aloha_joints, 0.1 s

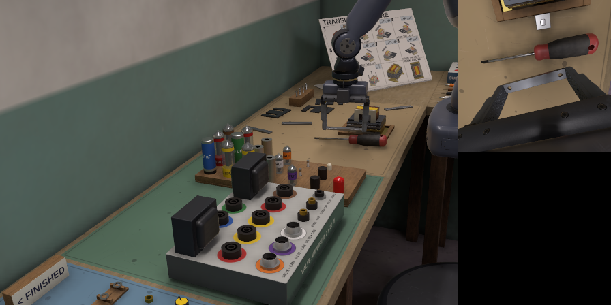R joints -21 36 111 0 33 103, 384 127 863, 0 0 -100, -99 -14 0, 95. Torso joints 516. Base. Camera 28 1426 1329, 45 -81 -37, -89 -46 -7
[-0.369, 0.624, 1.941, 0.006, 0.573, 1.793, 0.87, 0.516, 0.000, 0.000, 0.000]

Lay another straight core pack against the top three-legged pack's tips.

[-0.238, 0.529, 2.035, 0.005, 0.574, 1.742, 0.78, 0.516, 0.000, 0.000, 0.000]
